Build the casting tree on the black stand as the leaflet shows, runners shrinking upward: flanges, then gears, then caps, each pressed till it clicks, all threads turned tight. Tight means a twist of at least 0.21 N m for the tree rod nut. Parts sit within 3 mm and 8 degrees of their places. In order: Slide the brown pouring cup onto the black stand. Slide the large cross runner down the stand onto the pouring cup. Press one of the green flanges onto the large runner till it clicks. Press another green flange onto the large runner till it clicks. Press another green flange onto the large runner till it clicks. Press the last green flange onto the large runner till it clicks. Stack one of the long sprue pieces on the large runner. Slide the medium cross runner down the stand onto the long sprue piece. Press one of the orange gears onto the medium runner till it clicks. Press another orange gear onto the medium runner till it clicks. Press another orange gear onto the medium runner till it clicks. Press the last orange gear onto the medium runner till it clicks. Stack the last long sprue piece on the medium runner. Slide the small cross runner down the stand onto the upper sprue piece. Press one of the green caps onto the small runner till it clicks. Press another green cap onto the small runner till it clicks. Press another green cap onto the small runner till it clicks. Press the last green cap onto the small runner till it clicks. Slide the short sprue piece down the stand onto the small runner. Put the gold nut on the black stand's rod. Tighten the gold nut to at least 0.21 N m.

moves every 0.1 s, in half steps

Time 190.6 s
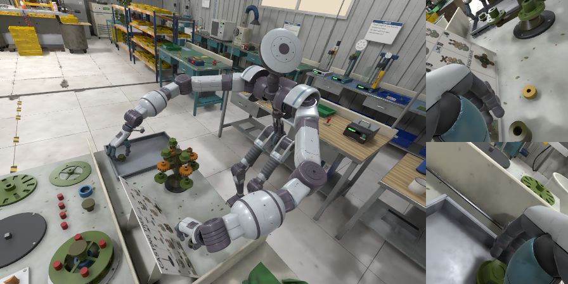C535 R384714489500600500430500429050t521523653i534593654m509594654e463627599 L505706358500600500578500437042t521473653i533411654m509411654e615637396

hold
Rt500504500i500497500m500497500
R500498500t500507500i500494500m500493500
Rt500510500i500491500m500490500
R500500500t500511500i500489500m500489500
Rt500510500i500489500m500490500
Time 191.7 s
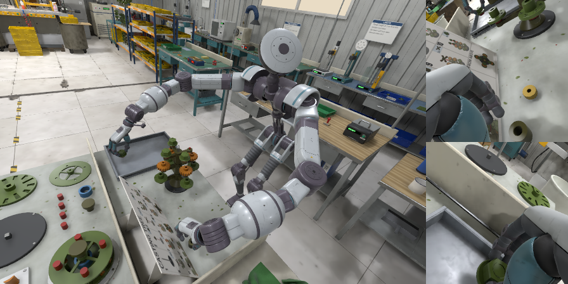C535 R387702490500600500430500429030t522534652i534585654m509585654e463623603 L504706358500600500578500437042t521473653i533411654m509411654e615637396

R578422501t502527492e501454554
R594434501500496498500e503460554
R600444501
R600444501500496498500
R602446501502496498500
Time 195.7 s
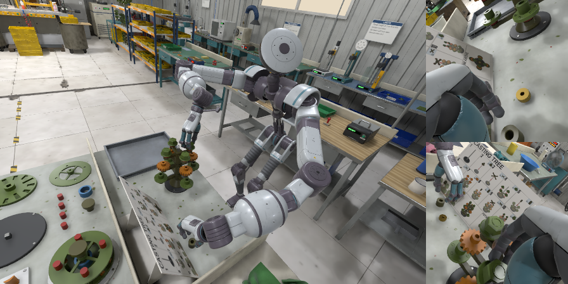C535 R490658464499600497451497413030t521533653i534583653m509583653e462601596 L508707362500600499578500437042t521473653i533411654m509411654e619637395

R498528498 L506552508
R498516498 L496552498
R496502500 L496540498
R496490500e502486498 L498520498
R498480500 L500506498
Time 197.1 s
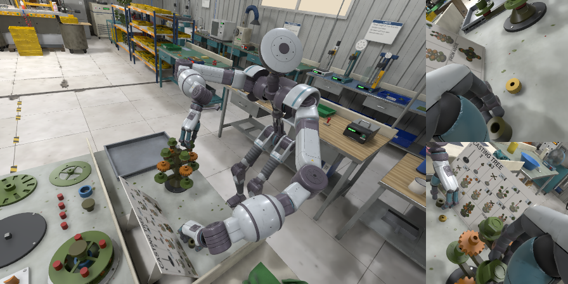C535 R490655463501600498451499413030t521534653i534584654m509584654e462599596 L507717362500600500578500437042t521473653i533411654m509411654e619642396

hold
hold
hold
R502508500t502521494i498490498m500489496 Lt500498500m500502500
R502518500t501507499i499496500m500496499 Lt500495500i500504500m500505500
Rt500499500i500501500m500501500 Lt500491500i500507500m500508500
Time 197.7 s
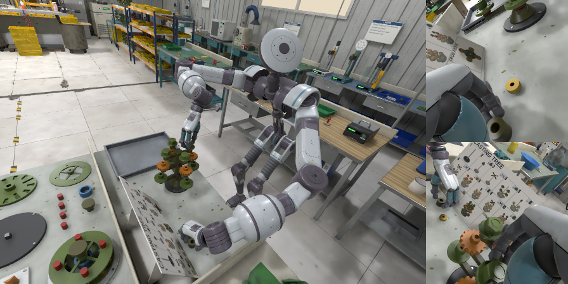C535 R490657463500600498451498413031t522532653i534584654m509584654e462600596 L508716362500600500578500437037t521470653i533413654m509414654e620642396

R500498502 Lt500489500i500510500m500510500
R498472502t500500499m500502500 Lt500497500i500509500m500505500
R496448508i500501500m500501500e502470510 L500496500t500502500i500499500m500501500
R480444534500502500500t500498500i500503500m500502500e504466540 L500472500t501490497i499503499m500504498
R465460568502506500500t500492500i500507500m500506500 L498440504500498500500t503476493i499507497m499509496
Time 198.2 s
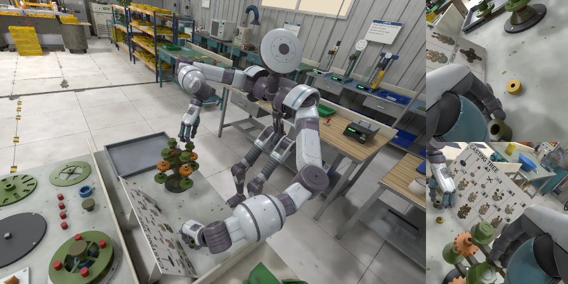C535 R487649467500600498451498413036t521531653i534588654m509587654e462596599 L508714362500600500578500437026t521465653i533418654m509419654e620641396

R447484593t500491501i500507500m500507500 L488406518500492500500t503469489i498513496m499513494e524454484
R441504601502506500500 L480398536500482500500t503472490e532452482
R433514599i500501500 L471398552500474500500t502472490i498515495m499515494e538454484
R433514597502504500500t500499500 L465402560500468500500t502473491e532456486
R433516595502504498500 L465410566502466500500e526458488
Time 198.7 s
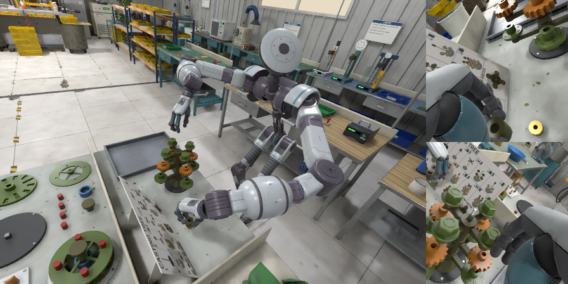C535 R472650492500600499447499415050t521523653i534593654m509593654e466598626 L501689373500600499589499454023t522463652i533419654m508420654e627630392

R433514595502506500500 L463408568502464500500i498515496e516454490
R431514595 L465412574502464500500
R431514595500504500500 L465414580500464502500
R429518593e543512589 L471424584500464500500
R433520589 L473426588500464502500
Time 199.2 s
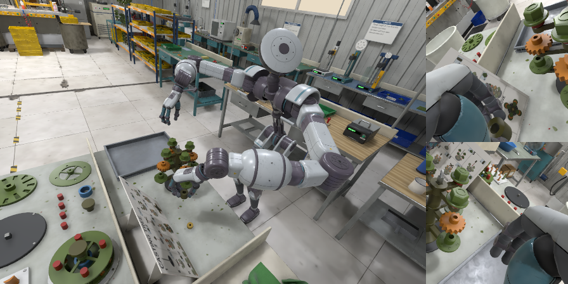C535 R455654515500600499444499417050t521523653i534593654m509593654e475602651 L493668392501600499599499484023t522463652i533419654m508420654e630619390

R443518575502502500500 L473428592502464500500
R457518559 L475432594502464500500
R472508530 L475432596502464500500e464460502
L475436596500464500500e458458505
L475434596500466500500e446460509
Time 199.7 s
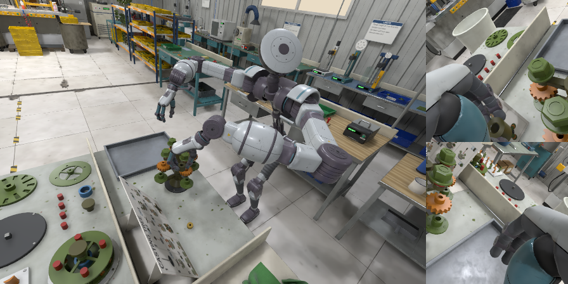C535 R447656525500600500444500417050t521523653i534593654m509593654e481605660 L486651416500600500599500516023t522463652i533419654m508420654e623610390

L473436596500466500500e434460515
L471452602500470500500e426466519
L465472604500476500500e420472523
L467498590500486498500t501472490e426488523
L471508566
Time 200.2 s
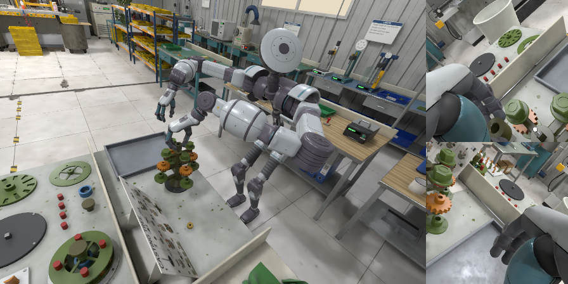C535 R447656525500600500444500417050t521523653i534593654m509593654e481604660 L478643440500600500594500535023t522463652i533419654m508420654e605602395

L484512536500498498500
hold
hold
hold
hold
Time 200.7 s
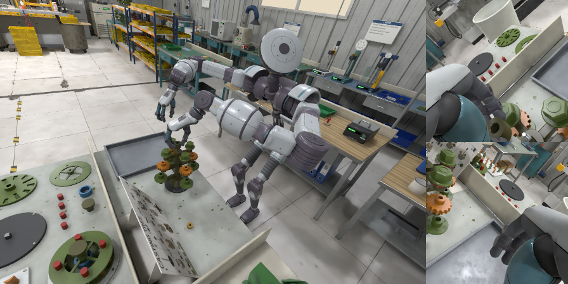C535 R447656525500600500444500417050t521523653i534593654m509593654e481604660 L477644443500600500593500536023t521463652i533419654m508420654e601603396

hold
hold
R500500502 L498500500
L498500500
hold
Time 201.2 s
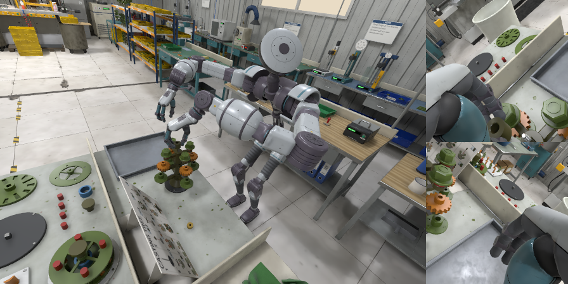C535 R447656525500600500444500417050t521523653i534593654m509593654e481604660 L477644443501600500593500536023t521463652i533419654m508420654e601603397

hold
L502502522500500502500
L502504540
L505512544
L502520530t501473491m500514495
L502526516
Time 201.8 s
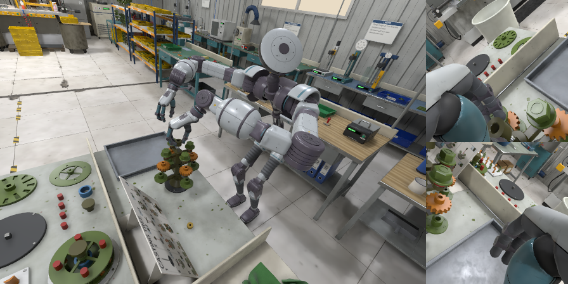C535 R447656526500600500444500417050t521523653i534593654m509593654e481604660 L477646450500600500593501536023t521463652i533419654m508420654e599604397

L500528504
R500500498 L500526500
L500526500
L500524500e504506498
L500524500
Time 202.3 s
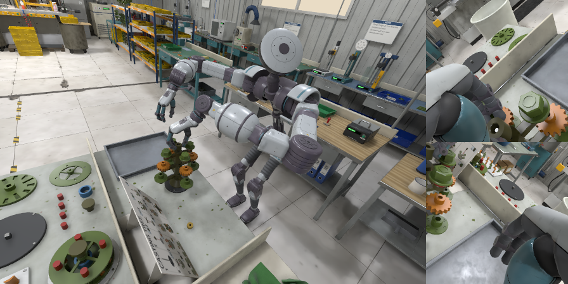C535 R447656525500600500444500417050t521523653i534593654m509593654e481604660 L477653451500600500593500536023t521463652i533419654m508420654e598607397

L500516500
hold
hold
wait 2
L500502500
L500506500
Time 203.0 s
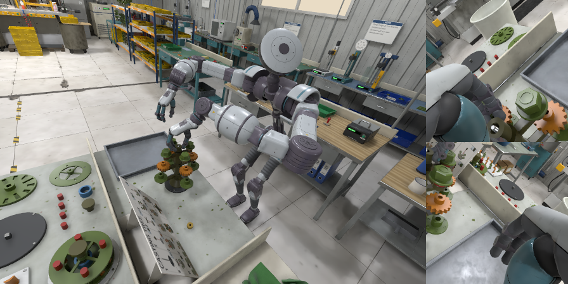C535 R447656525500600500444500417050t521523653i534593654m509593654e481604660 L477655451500600500593500536023t521463652i533419654m508420654e599608397

L500512500
L500516500
hold
hold
hold
L500504498t501479494i499511497m500510496
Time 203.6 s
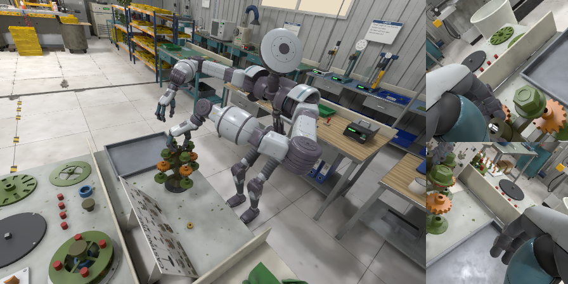C535 R447656525500600500444500417050t521523653i534593654m509593654e481604660 L477657451499600499593501536023t521463652i533419654m508420654e599609397

L500502498t500493498i500504499m500504499
Lt500501500i500499500m500499500
hold
Li499499500m500499500
L500496500t500500499i500499500m500498500
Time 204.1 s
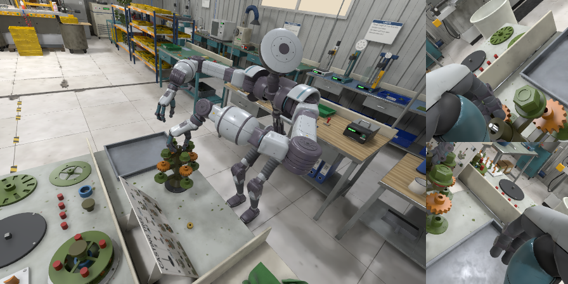C535 R447656525500600500444500417050t521523653i534593654m509593654e481604660 L477657451499600499593501536027t521466653i533417654m509420654e599609397

L500472498t500502500i500497500m500496500
L502444492t500507500i500493500m500491500
L518438462t501512501i500489500m500487500e532466488
L537454430i500491500e564472477
L551478401500498500500t500506500i500496500m500495500
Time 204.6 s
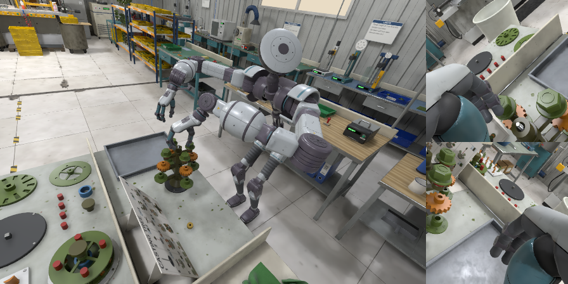C535 R447656526500600500444500417050t521523653i534593654m509593654e481604660 L482646442500600499593501536050t521477653i533406655m509406655e605604395

L553500391500496500500
L549534395502492500500
L539558406500488500500e574524483
L533580420500486498500
L525590430500484498500
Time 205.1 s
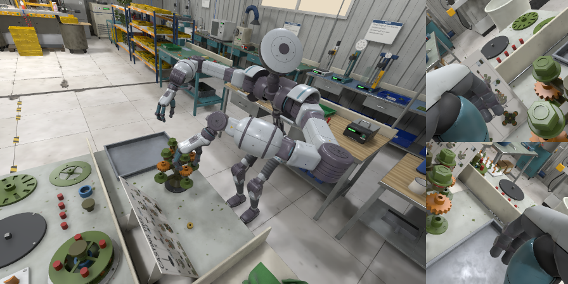C535 R447656525500600500444500417050t521523653i534593654m509593654e481604660 L493657418500600500590500544051t521477653i533407655m509406655e624609390

L523600434500484500500
L523600432498484500500e534540498
L525598430498488500500e536532498
L525594430500490500500e532532500
L525596430500492500500e534532500
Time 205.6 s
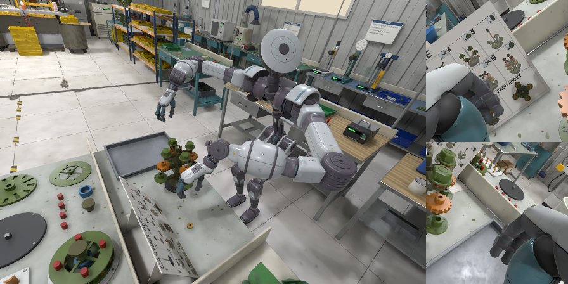C535 R447656525500600500444500417050t521523653i534593654m509593654e481604660 L499682401501600500584499554051t521477653i533407655m509406655e633618390

L523594430500492502500e528532502
L523596428498492500500e526532502
L523594432500492500500e520532504
L519578442
L515560454500496502500
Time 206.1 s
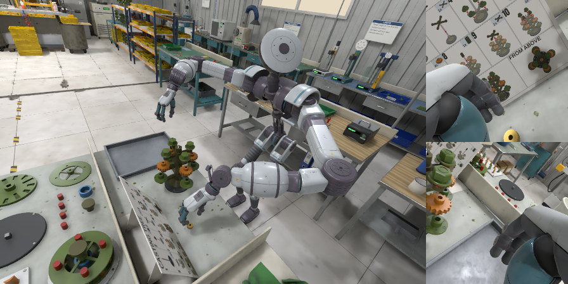C535 R447656525500600500444500417050t521523653i534593654m509593654e481604660 L505703385501600501581499558051t521477653i533407655m509406655e638626390

L510534474
hold
hold
hold
hold
